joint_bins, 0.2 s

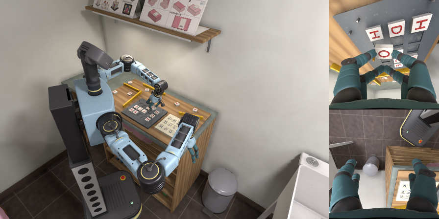R joints 101 83 -93 120 -85 96 97, 392 -344 163, 0 0 -100, -50 86 0, 112, tips 19 -66 131, 19 66 131, -19 66 131, -19 -66 131. L joints 96 31 -104 100 -88 100 -99, 432 165 91, -12 36 -93, -97 -23 3, 27, tips 18 21 130, 19 -22 131, -19 -5 125, -19 5 125. Torso joints 711. Base. Camera -15 -844 967, 37 68 -64, 90 -44 5

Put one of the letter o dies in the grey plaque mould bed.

128 128 128 128 128 128 128 255 128 128 128 128 128 128 128 128 128 128 128 128 123 128 128 148 140 129 169 27 128 128 128 128 128 128 128 128 128 128 128 128 128 128 128 128
